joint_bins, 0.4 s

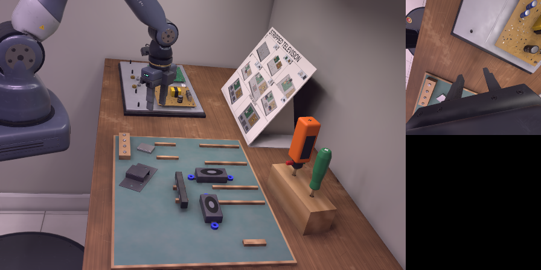R joints 3 35 105 1 40 62, 441 -20 76, 1 1 -100, 92 40 1, 47. Torso joints 523. Base. Camera -112 -1053 635, 51 71 -48, 85 -51 14

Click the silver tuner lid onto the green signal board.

190 119 158 128 108 19 108 128 128 128 128
